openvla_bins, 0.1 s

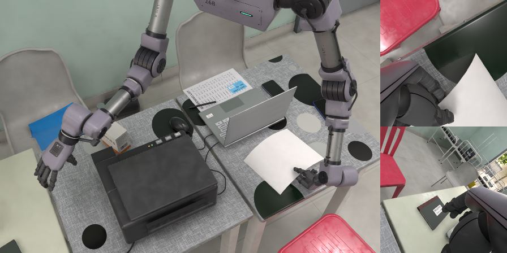R -425 159 1313, -17 60 78, -55 60 -58, 96, tips 15 -12 123, 26 105 124, 5 106 125, -16 106 122, -40 102 103. L 422 178 1566, -60 -43 68, -13 -78 -61, 0, tips 15 -40 125, 21 -57 126, 5 -53 126, -11 -40 66, -27 -37 60. Base. Camera 1398, -2 -62 -78

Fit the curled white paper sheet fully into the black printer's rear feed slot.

128 128 128 128 128 128 255 128 128 128 128 128 128 128 128 128 128 128 128 128 128 128 129 127 124 128 128 128 0 128 124 127 128 128 128 128 130 127 128 128 128 128 128 128 128 128 128
